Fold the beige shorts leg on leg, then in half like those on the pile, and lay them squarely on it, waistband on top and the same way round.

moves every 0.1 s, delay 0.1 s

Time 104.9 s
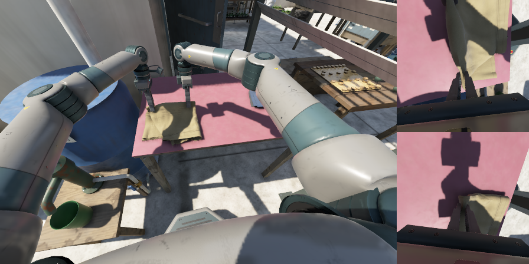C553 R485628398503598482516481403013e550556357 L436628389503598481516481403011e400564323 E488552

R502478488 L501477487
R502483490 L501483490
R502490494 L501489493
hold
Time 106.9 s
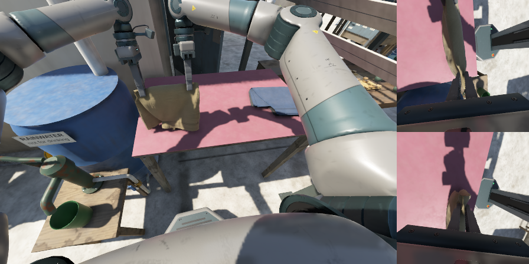C553 R490587379505596474520473406013e560531355 L442588369506596474519473406011e390531316 E488552

R517467484496495499500e505470491 L518468476495495499500e504491500
R518476484496495499500e507475492 L520477476496495499500
R519485485496495499500e509484494 L521485476496495499500
R520491485496495499500e511492497 L522491475496495499500
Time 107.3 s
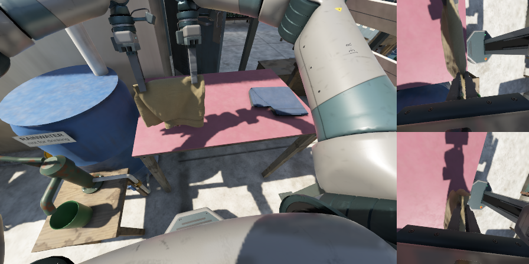C553 R496577374508595469525468409013e563519352 L448577361508595469525468408011e390525315 E488552

R521494485497494499500e511492497 L523493475496494499500
R522495485497494498500e512489495 L525495475497494499500
R524495486497494498500e513491495 L527495475497494499500
R525495486497494499500e515495496 L528496476497494499500
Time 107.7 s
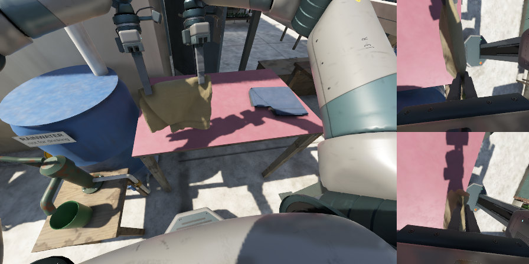C553 R503575370512594467531465412013e569515350 L456575353511594467531465412010e390524314 E488552

R526495487497493499500e517497496 L530496476497494499500
R528496487497493499500e517495495 L532496476497493498500
R529496487497493498500e516491493 L534496476497493498500
R530497488497493498500e517492493 L536497476497492498500
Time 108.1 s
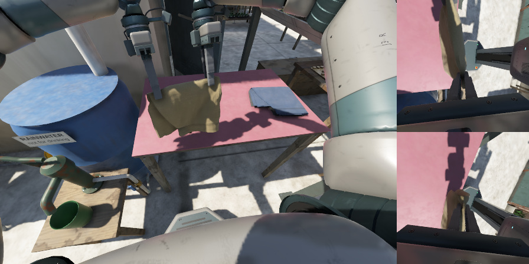C553 R512574365515592465537461416013e575512348 L466574345515592465537462415010e391522315 E488552

R531497488498492498500e517489491 L537497476497492499500
R533497489498492499500e518488490 L539497476498492499500
R534497489498492499500e520490490 L541498476498492499500
R536497489498491499500e522496492 L543498476498492498500
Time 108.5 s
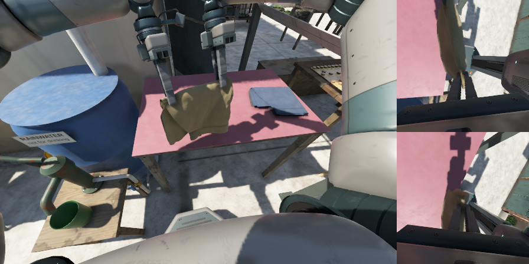C553 R521574362519591464544459420013e582508344 L478574338519591464544459420010e394521316 E488552

R537497489498491498500e523499492 L545498476498491498500
R538498489498491498500e521494489 L547498476498491498500
R538498490498491498500e521491487 L548498476499491499500
R537498491499491499500e521494488 L546498478499491499500
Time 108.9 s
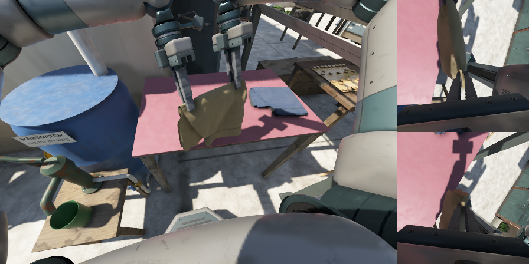C553 R535573359525590464552456427013e591506340 L495573329525590464552456426010e400519318 E488552

R534498491499491499500e521499491 L543498479499491499500
R528498493499493499500 L536499483499493498500
R521498495499494499500 L527499487499495499500
R511498497 L515499493500497499500
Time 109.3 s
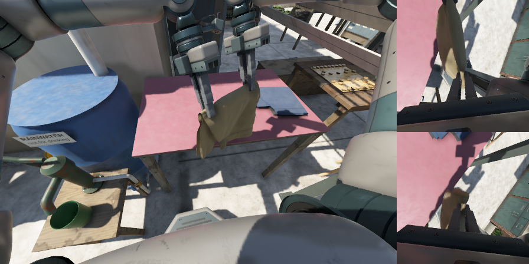C552 R547573356529589466558455432012e599505336 L509573323529589466558455432010e408516320 E488552

R504498498 L506499496
hold
hold
hold
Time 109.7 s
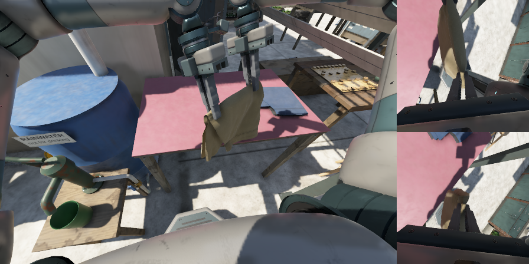C553 R549573356530589466560455434012e602505335 L512573322530589467560455433010e410515321 E488552

R500499499
hold
hold
hold
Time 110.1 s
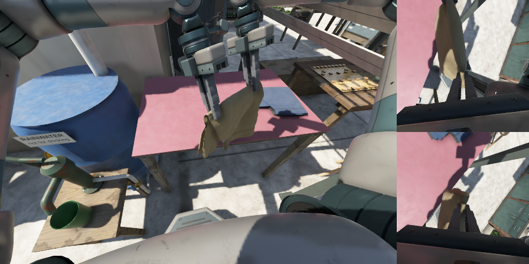C553 R549573356530589466560455434012e602505335 L512573322530589467560455433010e410515321 E488552

hold
hold
hold
hold
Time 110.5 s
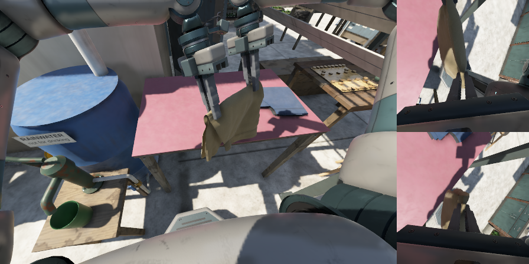C553 R549573356530589466560455434012e602505335 L512573322530589467560455433010e410515321 E488552

hold
hold
hold
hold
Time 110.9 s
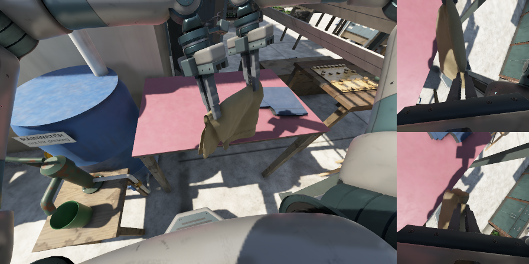C553 R549573356530589466560455434012e602505335 L512574322530589467560455433010e410515321 E488552

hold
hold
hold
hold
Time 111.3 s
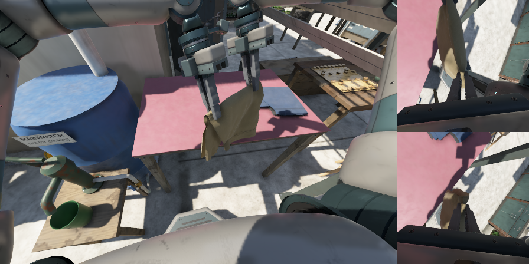C553 R549573356530589466560455434012e602505335 L512574322530589467560455433010e410515321 E488552

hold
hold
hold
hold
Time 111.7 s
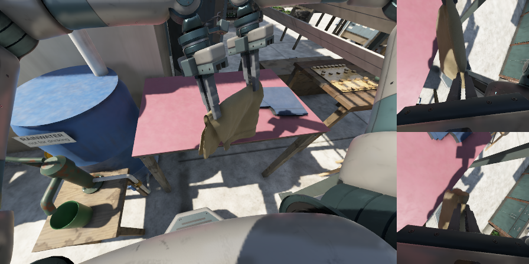C553 R549573356530589466560455434012e602505335 L512574322530589467560455433010e410515321 E488552

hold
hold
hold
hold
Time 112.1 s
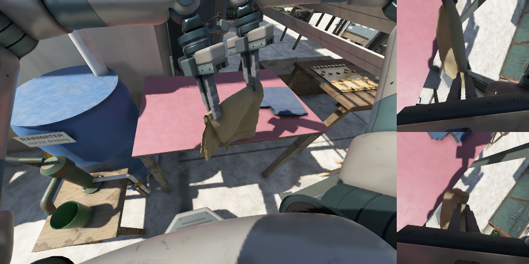C553 R549573356530589466560455434012e602505335 L512574322530589467560455433010e410515321 E488552

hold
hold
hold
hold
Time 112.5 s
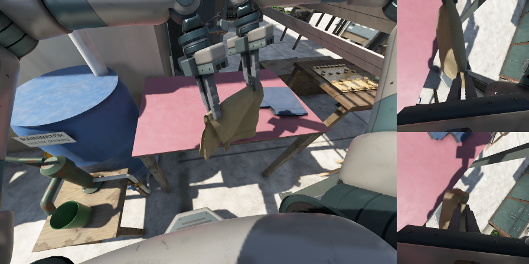C553 R549573356530589466560455434012e602505335 L512574322530589467560455433010e410515321 E488552

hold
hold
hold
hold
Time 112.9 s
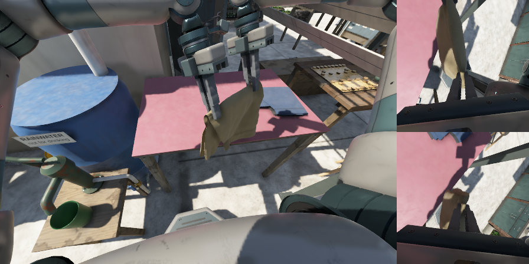C553 R549573356530589466560455434012e602505335 L512574322530589467560455433010e410515321 E488552

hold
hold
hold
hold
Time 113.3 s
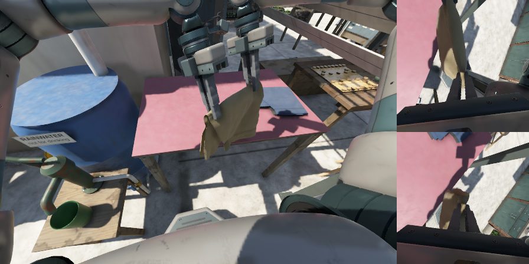C553 R549573356530589466560455434012e602505335 L512574322530589467560455433010e410515321 E488552

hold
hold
Re495494499
Re490484495
Re486475491
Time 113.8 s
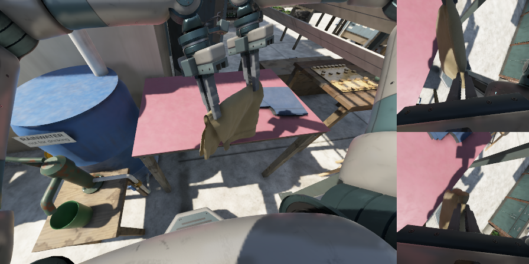C553 R549574356530589466560455434012e601505335 L512574322530589467560455433010e410515321 E488552

Re483470489
Re481470489
Re480470489
Re478471488
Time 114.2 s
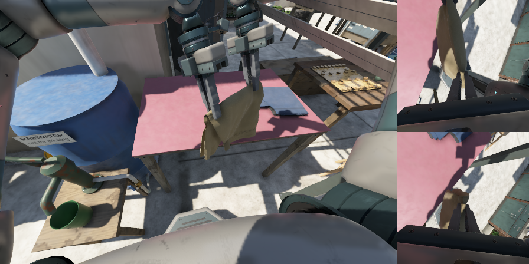C553 R549573356530589466560455434012e597495331 L512573322530589467560455433010e410515321 E488552

Re477473489
hold
hold
Re494497500
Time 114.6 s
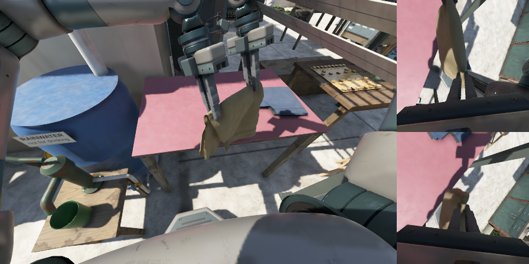C553 R549573356530589466560455434012e591485327 L512573322530589467560455433010e410515321 E488552

hold
hold
hold
hold
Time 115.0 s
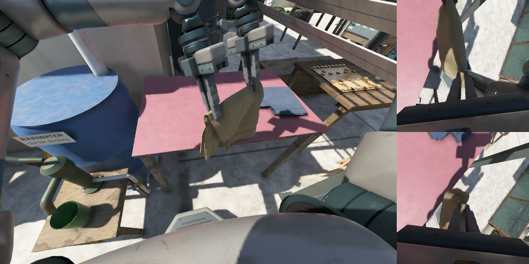C553 R549573356530589466560455434012e590484326 L512573322530589467560455433010e410515321 E488552

hold
B504500496
B510499491
B516498484
L500500501499500500500 B522496478
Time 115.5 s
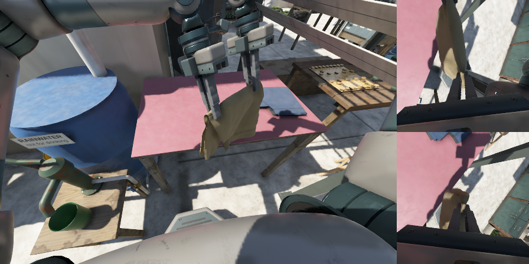C552 R549573356530589466560455434012e590484327 L512573323530589467560455433010e410515322 E488552

B529495472
B535495467
B539494462
B543493457
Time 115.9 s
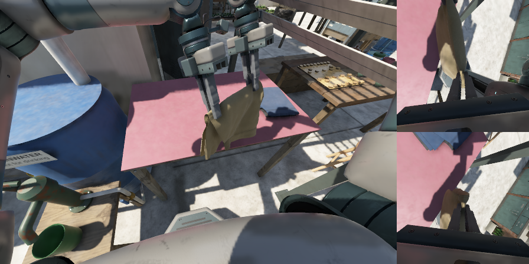C552 R549573356530589466560455434012e590485327 L512573323530589466560455434010e410516321 E488552

B547492453
B550491450
B553491448
B555490446
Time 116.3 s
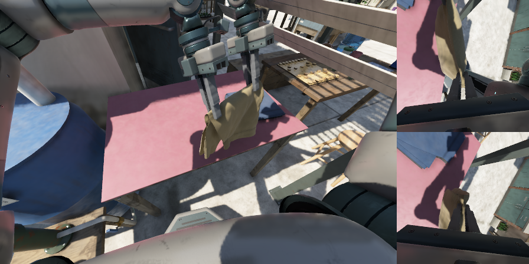C552 R549573356530589466560455434012e590484327 L512573322530589466560455434010e411515321 E488552

B556490445
B556490445
B555490445
B554490446
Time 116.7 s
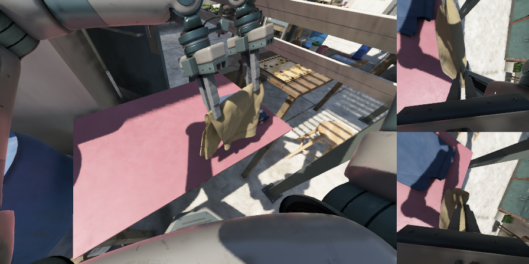C553 R549573356530589466560455434012e590484326 L512573322530589466560455434010e411515321 E488552

B552491448
B550491450
B547492454
L499499498 B543493458
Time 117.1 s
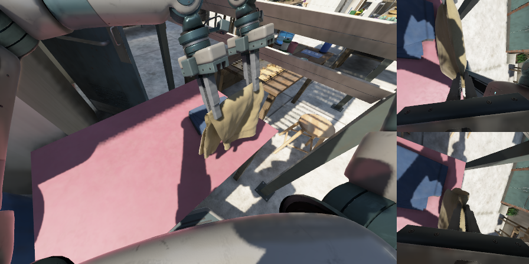C553 R549573356530589466560455434012e590484326 L512573322530589466560455434010e411515321 E488552

B538494462
B532495467
B527496473
B521497479
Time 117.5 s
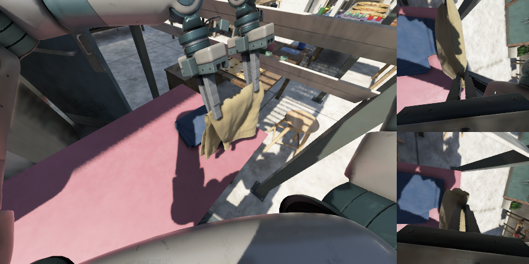C553 R549573355530589466560455434012e590484325 L512573322530589466560455434010e410515320 E488552

B515498485
B509499492
hold
hold
